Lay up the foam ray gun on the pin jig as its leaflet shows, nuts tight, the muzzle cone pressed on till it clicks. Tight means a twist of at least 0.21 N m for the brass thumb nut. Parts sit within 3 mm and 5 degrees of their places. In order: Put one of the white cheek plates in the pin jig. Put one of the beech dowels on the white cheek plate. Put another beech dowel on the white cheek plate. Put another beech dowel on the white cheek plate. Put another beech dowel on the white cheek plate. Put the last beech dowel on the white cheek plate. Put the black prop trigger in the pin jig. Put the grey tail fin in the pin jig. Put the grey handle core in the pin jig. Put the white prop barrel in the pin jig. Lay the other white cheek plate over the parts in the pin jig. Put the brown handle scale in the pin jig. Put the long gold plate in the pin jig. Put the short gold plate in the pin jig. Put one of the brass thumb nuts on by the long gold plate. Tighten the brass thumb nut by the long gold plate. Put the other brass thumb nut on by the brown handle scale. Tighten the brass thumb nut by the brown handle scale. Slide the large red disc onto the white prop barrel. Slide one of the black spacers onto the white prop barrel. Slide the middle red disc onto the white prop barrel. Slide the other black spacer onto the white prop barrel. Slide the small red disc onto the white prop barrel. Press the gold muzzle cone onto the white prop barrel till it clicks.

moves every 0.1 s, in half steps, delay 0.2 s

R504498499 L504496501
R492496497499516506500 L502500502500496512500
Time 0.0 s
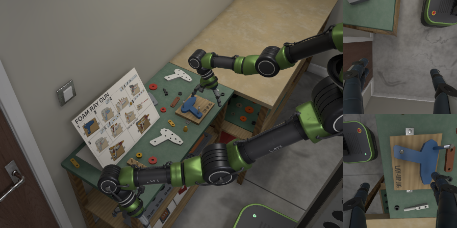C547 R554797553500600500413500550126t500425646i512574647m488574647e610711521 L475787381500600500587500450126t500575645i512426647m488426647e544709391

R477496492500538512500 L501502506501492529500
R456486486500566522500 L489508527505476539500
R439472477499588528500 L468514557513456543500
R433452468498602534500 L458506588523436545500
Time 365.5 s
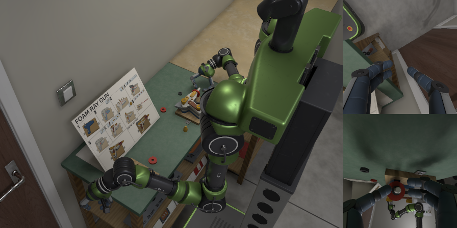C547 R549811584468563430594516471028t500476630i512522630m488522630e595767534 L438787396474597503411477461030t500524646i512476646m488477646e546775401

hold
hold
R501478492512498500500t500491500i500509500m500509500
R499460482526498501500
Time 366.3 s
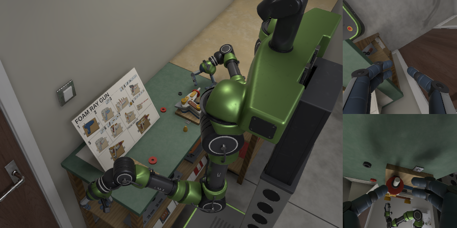C547 R549804580470577444595522478045t500468630i512530630m488530630e596771522 L439787396474597503411477461030t500524646i512476646m488477646e546775401

R462450369554468503500
R450460365546460502500
R440472368538452503500
R433482371532446502500
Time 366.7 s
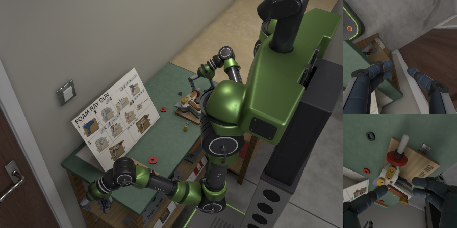C547 R543796559476592469596526503045t500468630i512530630m488531630e599775499 L438787395474597503411477461030t500524646i512476646m488477646e546775401

R427492373528442503500
R420500376524440502500
R416510378522438504500
R415516380518436503500
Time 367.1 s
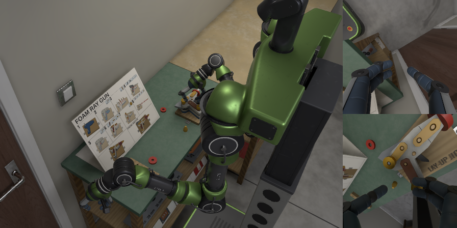C547 R531794538484597481589523539045t500468630i512530630m488531630e603775491 L438787396474597503411478461030t500524646i512476646m488477646e546775401

R415522382516436503500
R415524382514438500500
R415528382512440500500
R417530382512442500500
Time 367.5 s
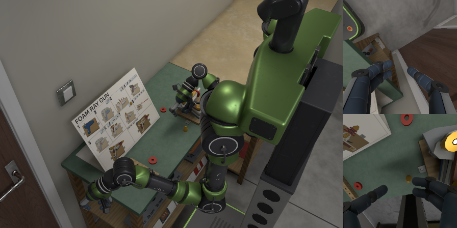C547 R516797518490599487568517571045t500468630i512530630m488531630e602775494 L438787396474597503411478461030t500524646i512476646m488477646e546775401

R419534380510444500500
R422536379510448500500
R426538377509450497500
R432538378509452497500
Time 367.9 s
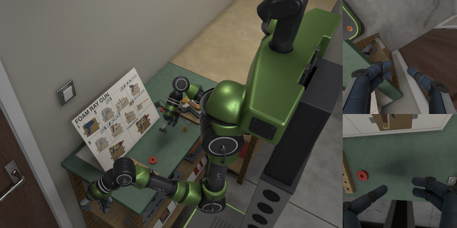C547 R502803498494599492541510590045t500468630i512530630m488531630e592775497 L438787396474597503411478461030t500524646i512476646m488477646e546775401

R441538386509456497500
R451536398509462497500
R464534417507468495500
R475530437507474497500
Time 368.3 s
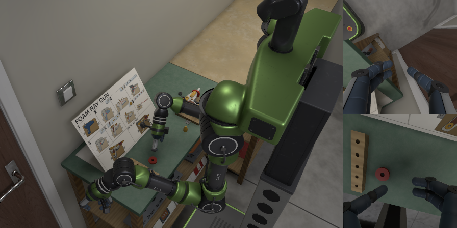C547 R491809479498600497517503599045t500468630i512530630m488531630e580773496 L438787395474597503411478461030t500524646i512476646m488477646e546775401

R486520461504484499500
R495510481502492500500
hold
hold
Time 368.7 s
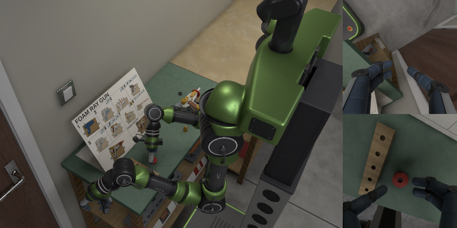C547 R488814470500600500505500600045t500468630i512530630m488531630e574771493 L438787395474597503411478461030t500524646i512476646m488477646e546775401

hold
hold
hold
R504500503
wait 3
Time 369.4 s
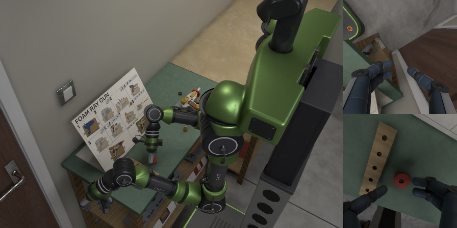C547 R488814470500600500505500600045t500468630i512530630m488531630e574772493 L438787395474597503411478461030t500524646i512476646m488477646e546775401

R506514503
R505530505
R505536505
R504530503
hold
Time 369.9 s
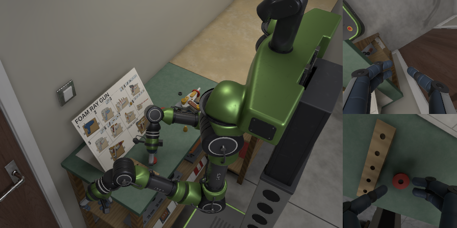C547 R488817471500600500505500600045t500468630i512530630m488531630e575772493 L438787395474597503411478461030t500524646i512476646m488477646e546775401

hold
hold
hold
Rt500505500i500495500m500495500
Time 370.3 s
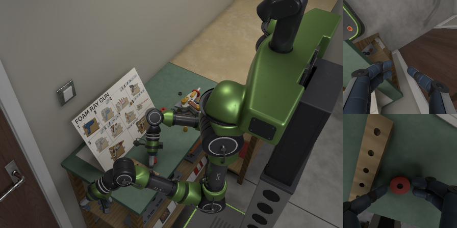C547 R488820471500600500505500600045t500468630i512530630m488531630e575772494 L438787395474597503411478461030t500524646i512476646m488477646e546775401

hold
Rt500505500i500495500m500495500
Rt500505500i500495500m500495500
Rt500505500i500495500m500495500
R502500500t500505500i500495500m500495500
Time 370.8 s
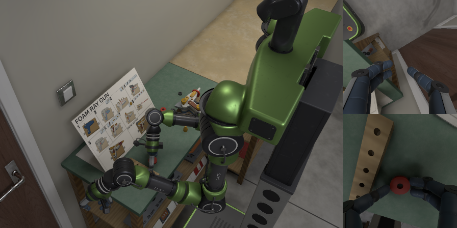C547 R488820471500600500505500600033t500474630i512525630m488525630e575772494 L438787395474597503411478461030t500524646i512476646m488477646e546775401

Rt500505500i500495500m500495500
Rt500501500i500499500m500499500
Rt500502498i500498499m500499499
hold
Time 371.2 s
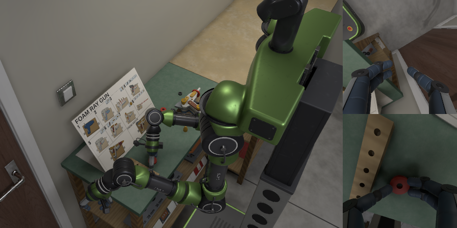C547 R488820471500600500505500600026t500478630i512522631m488521631e575772494 L438787395474597503411478461030t500524646i512476646m488477646e546775401

R502496500t500503499i500497499m500497499
R502488500
R502478500
R502468500m500498499
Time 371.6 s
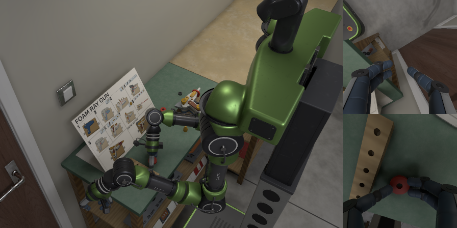C547 R488819471500600500505500600026t500478629i512521631m488521630e575772494 L438787395475597503411478461030t500524646i512476646m488477646e546775401

R502468500
hold
hold
hold
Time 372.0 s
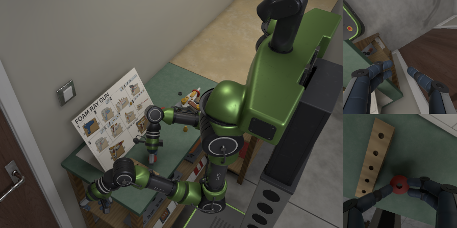C547 R488815471500600500505500600026t500478629i512521631m488521630e575772494 L438787395474597503411478461030t500524646i512476646m488477646e546775401

hold
R515484521500512500500
R527470545500528500500
R545464581500542500500
R559466606500548502500
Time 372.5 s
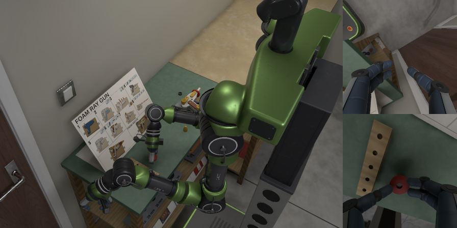C547 R490812474500600500511500599026t500478629i512521631m488521630e577772494 L438787395475597503411478461030t500524646i512476646m488477646e546775401

R566468619500552502500
R568468624500554500500
R568466624500558500500
R570464624502560500500
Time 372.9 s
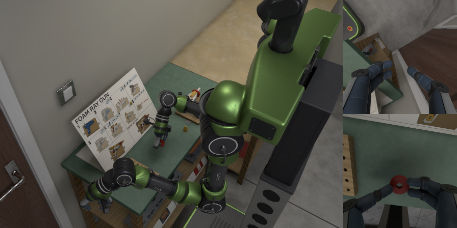C547 R500807493499600499540501592026t500478629i512521631m488521630e590775497 L438787396474597503411478461030t500524646i512476646m488477646e546775401

R570462624502562500500
R570460624502564500500
R568460624500566500500
R567460625500568500500
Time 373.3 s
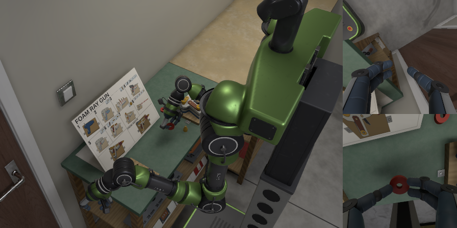C547 R511800514498600499570502572026t500478629i512521631m488521630e599775495 L438787395474597503411478461030t500524646i512476646m488477646e546775401

R569466626502568500500
R569472628502570500500
R569484628502570500500
R567494627502568500500
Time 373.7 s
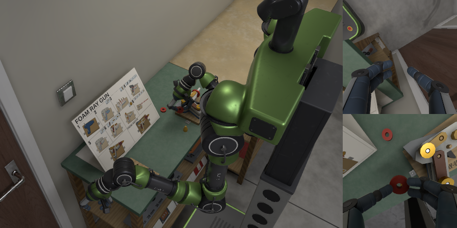C547 R523794536497600500592503538026t500478629i512521631m488521630e602775494 L438787396474597503411478461030t500524646i512476646m488477646e546775401

R565508625502566500500
R561520618502560500500
R552530598502554498500
R540534576502546498500
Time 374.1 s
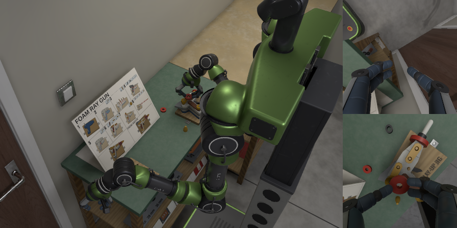C547 R533795557496600500600504500026t500478629i512521631m488521630e601775494 L438787396474597503411478461030t500524646i512476646m488477646e546775401

R525532545502532498500
R512526522
R503516505
hold
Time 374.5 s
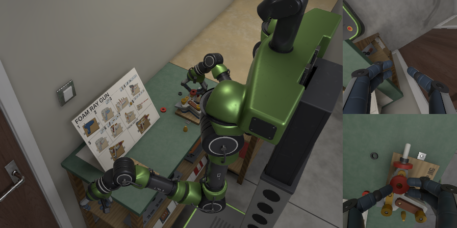C547 R538800567497600501598503479026t500478629i512521631m488521630e601775494 L438787396474597503411478461030t500524646i512476646m488477646e546775401

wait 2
R502500500
hold
Rt500502499i500499500m500499500
Rt500501500i500499500m500500501
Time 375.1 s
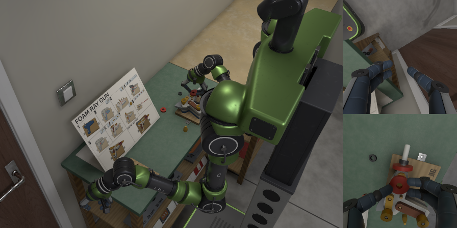C547 R538801567497600502598503478026t500478629i512521631m488521630e601775494 L438787396474597503411478461030t500524646i512476646m488477646e546775401

Rt500498500i500502500m500502500
Rt500497500i500503500m500503500
Rt500495500i500505500m500505500
Rt500492500i500508500m500508500
Rt500493500
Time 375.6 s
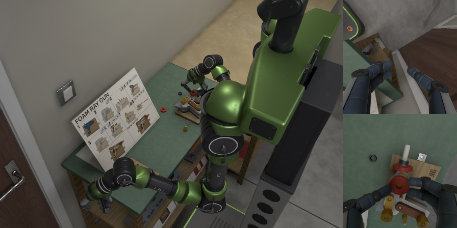C547 R538801567497600502598503478031t500475629i512524631m488524631e601775494 L438787396474597503411478461030t500524646i512476646m488477646e546775401

hold
hold
Rt500499500
R502498500509500495500
R502500500522500488500
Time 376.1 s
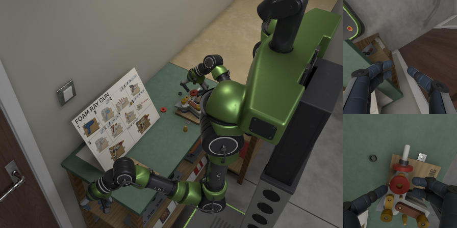C547 R538801567497600502598503478045t500468629i512531631m488530631e601775494 L438787396474597503411478461030t500524646i512476646m488477646e546775401

R500502500538502480500
R500502500547502474500
R502502502552502470500
R502502502554502471500
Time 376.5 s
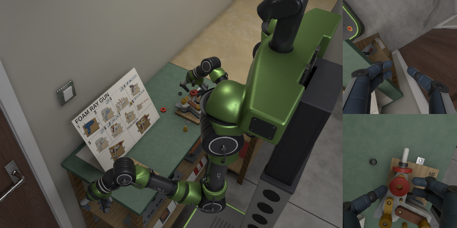C547 R539802568508598519597497478045t500468629i512531631m488530631e604775491 L438787396474597503411478461030t500524646i512476646m488477646e546775401

R501502504552500472500
R501504504550500472500
R501502504540500479500
hold
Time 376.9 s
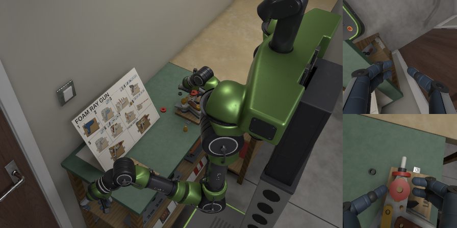C547 R539802569524585547596487474045t500468629i512531631m488530631e609775488 L438787396474597503411478461030t500524646i512476646m488477646e546775401

R502498500511500496500
hold
hold
hold
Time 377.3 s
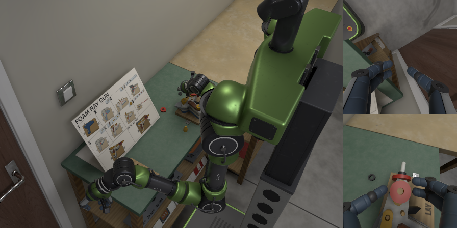C547 R539802570528578556595485473045t500468629i512531631m488530631e611774488 L438787396474597503411478461030t500524646i512476646m488477646e546775401

R502500498
R501500496
hold
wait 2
Rt500504500i500495500m500496500
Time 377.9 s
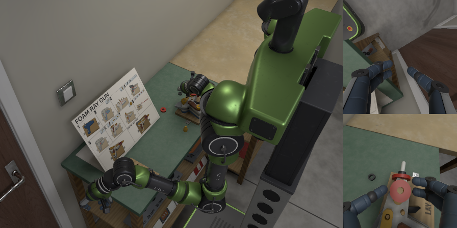C547 R539802570528578556595485473045t500468629i512531631m488530631e611774488 L438787396474597503411478461030t500524646i512476646m488477646e546775401

Rt500505500m500495500
Rt500505500i500495500m500495500
Rt500505500i500495500m500495500
Rt500502499i500498499m500499499
Rt500503498i500498498m500497498
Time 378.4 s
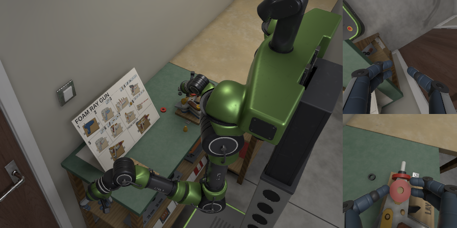C547 R539802570528578556595485473035t500473630i512525631m488526631e611774488 L438787396474597503411478461030t500524646i512476646m488477646e546775401

R504496501498500500500t500505497i500498498m500496498
R507484507487502506500t500504498
R513472519471504513500t500505499i500498500m500494499
R522472534451506524500t500504499i500498500
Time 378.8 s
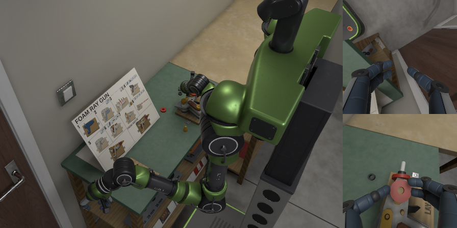C547 R539802570528579554595485473032t500475628i512522629m488526630e610774488 L438787396474597503411478461030t500524646i512476646m488477646e546775401

R534482551435508533500m500494498
R541494566422510541500t500504499i500498500m500493498
R544506573411510545500
R544518571404510548500
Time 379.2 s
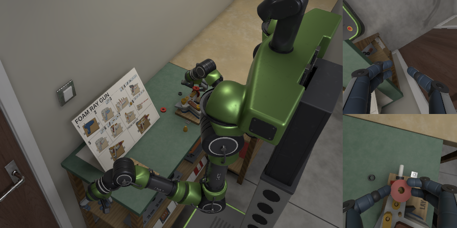C547 R543799576515596523596492472031t500476628i512520629m488526631e600775495 L438787395474597503411478461030t500524646i512476646m488477646e546775401

R542530564402510552500
R534540549402512550500
R523548530406512549500
R510544512417510542500t500505499m500492497
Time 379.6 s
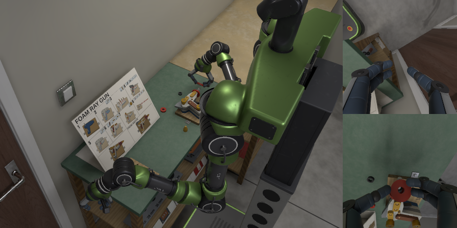C547 R549805586486593466595502468030t500476629i512519629m488526631e594772518 L438787396474597503411478461030t500524646i512476646m488477646e546775401

R502538498431510535500
R497522493455506523500
R499510494
Rt500503499m500493498
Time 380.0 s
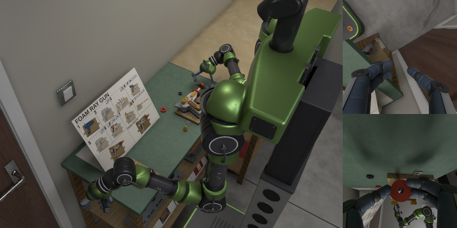C547 R550811587466565432592507461030t500476629i512519629m488526631e596767533 L439787396474597503411477461030t500524646i512476646m488477646e546775401

hold
Ri500501501m500494498
Rt500503499
hold
R500500498
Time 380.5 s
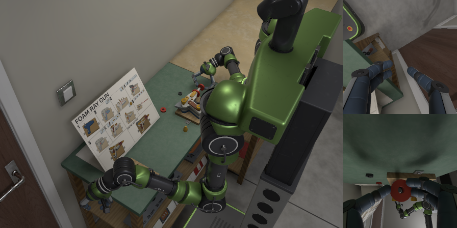C547 R550811587465563431591507460031t500475629i512520630m488526631e596767533 L438787396474597503411477461030t500524646i512476646m488477646e546775401

R499500496t500502499
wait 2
Rt500503499
Rt500504499m500493498
hold
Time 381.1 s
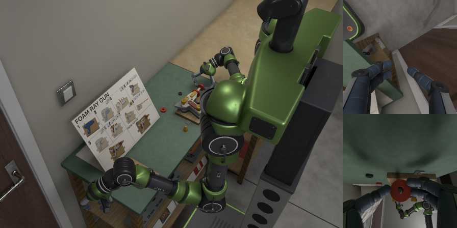C547 R549811587465563431591507460031t500475630i512520630m488526631e596767533 L438787396474597503411477461030t500524646i512476646m488477646e546775401

hold
R497498495498500502500m500494498
R495498491495498503500
R494498489
R494496489t500503499
R492496486m500495498
R494498487
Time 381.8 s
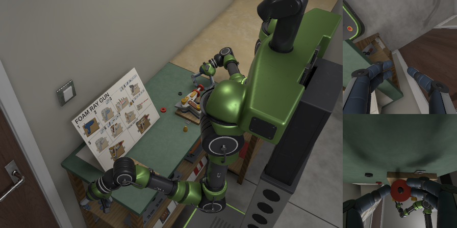C547 R549811585464561429592508461031t500475630i512520630m488526631e595767533 L438787396474597503411477461030t500524646i512476646m488477646e546775401

R496498489
Rt500503499m500497500
Rt500502499
Rm500498500
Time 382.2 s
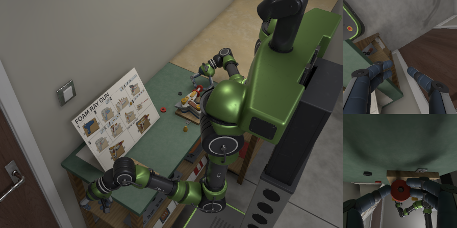C547 R547811584464561429592508461029t500476629i512520630m488524630e595768532 L438787396474597503411477461030t500524646i512476646m488477646e546775401

Ri500501500
Rt500501499
R498500489
R490500478t500504499i500499500m500495499
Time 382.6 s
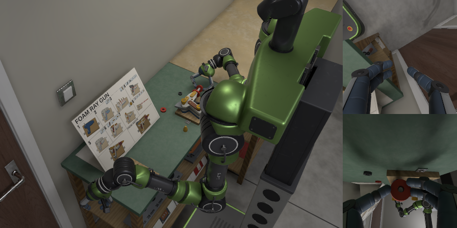C547 R547811584464561429592508461030t500475629i512521630m488525631e595768532 L438787396474597503411477461030t500524646i512476646m488477646e546775401

R483500469t500506498i500498499m500494498
R482500464t500507498i500497499
R483500467t500506498
R486500473t500505499i500499500
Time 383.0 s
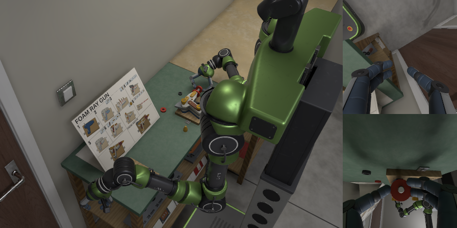C547 R546811581464561429592508461030t500476629i512520629m488525631e595769528 L439787396474597503411477461030t500524646i512476646m488477646e546775401

R491502480t500504499i500501500
Rt500503500i500502501m500495499
Rt500502500
hold
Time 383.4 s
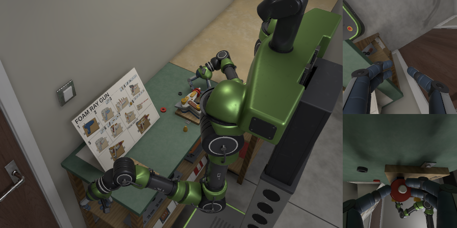C547 R543811577464561429592508461029t500476629i512519629m488526631e595770525 L438787396474597503411477461030t500524646i512476646m488477646e546775401

R501500496t500502499m500496499
Ri500501500
Rt500501499m500497499
Rt500501500m500499500
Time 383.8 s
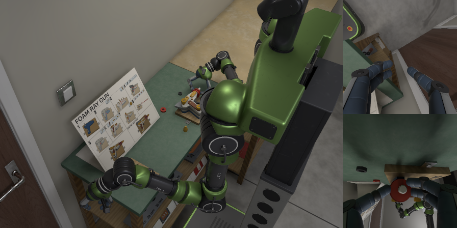C547 R543811577464561429592508461030t500475630i512520630m488525631e595770525 L438787396474597503411477461030t500524646i512476646m488477646e546775401

Rt500499500m500501500
Rt500498500i500502500m500502500
Rt500497500i500503500m500503500
Rt500496500i500505500m500504500
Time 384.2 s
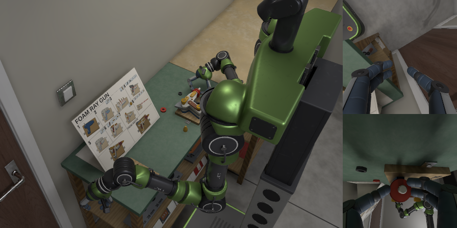C547 R543811577464561429592508461032t500474630i512521630m488526631e595770525 L438787396474597503411477461030t500524646i512476646m488477646e546775401

Rt500495500i500508500m500504500
Rm500502500
hold
hold
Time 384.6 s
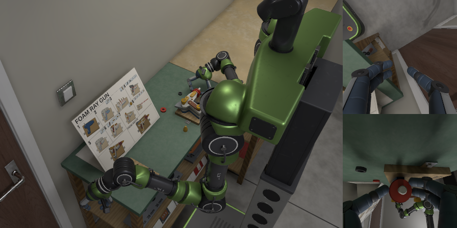C547 R543811577464561429592508461042t500469630i512527630m488531631e595770525 L438787396474597503411477461030t500524646i512476646m488477646e546775401

R502498500
R510498514
R520498528
R529498544
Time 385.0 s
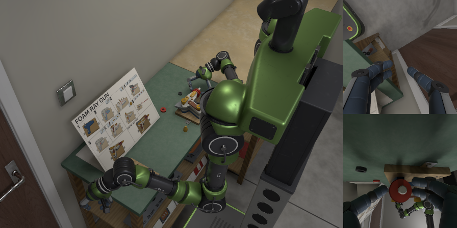C547 R544811577464561429592508461045t500468630i512530630m488531631e595770525 L438787396474597503411478461030t500524646i512476646m488477646e546775401

R532500548
R524498537
R513498519
hold
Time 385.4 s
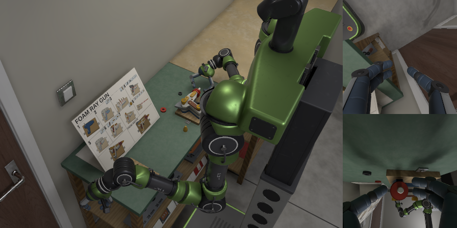C547 R548811585464560429592508461045t500468630i512530630m488531631e595767533 L438787396474597503411477461030t500524646i512476646m488477646e546775401

hold
hold
hold
R496480499511496498500t500504500i500496501m500495500
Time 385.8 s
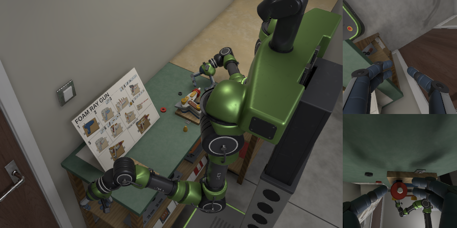C547 R549811586464561429592508461045t500468630i512530630m488531631e596767533 L438787396474597503411477461030t500524646i512476646m488477646e546775401

R487462502524492492500t500510500
R457456511547484484500t500505500i500495500m500495499
R426466518567478479500t500505500i500495500m500495500
R400486517579472475500t500503500i500495500m500495500
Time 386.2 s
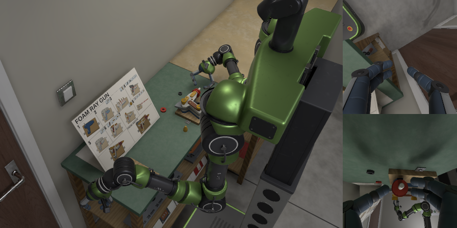C547 R546807587470571436594509466034t500475630i512526631m488526631e594768531 L439787396474597503411477461030t500524646i512476646m488477646e546775401

R391506509581472476500t500502499i500499499m500499499
R402524491575476477500t500504498i500497499m500498499
R421534476564478481500t500501500i500499500m500499500
R445536466553482485500t500502500i500497500m500497500
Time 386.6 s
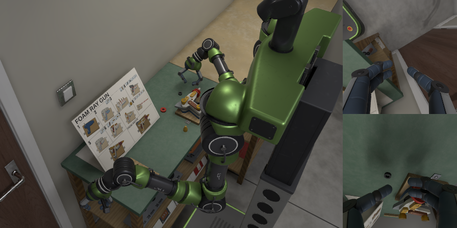C547 R529808590490595471599505485028t500478629i512523630m488523630e587769525 L438787396474597503411478461030t500524646i512476646m488477646e546775401

R465532466543486489500t500504499i500497499m500496499
R484522475528492493500t500499500i500499500m500499500
R494510487515496496500t500498501
Ri500501501m500501501
